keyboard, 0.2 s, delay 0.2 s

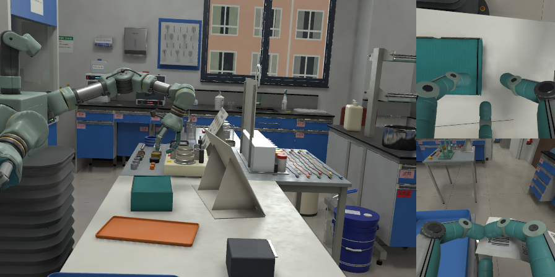R -378 244 646, -1 37 -93, -86 46 20, 0, tips 0 -9 131, 8 1 132, -6 4 133. L -176 349 1711, -38 93 -5, -58 -19 79, 46, tips 0 31 147, 27 -15 146, -26 -16 147. Base. Camera 1389, 1 17 98, 100 -5 0

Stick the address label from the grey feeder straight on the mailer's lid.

B 0 2 -0.5
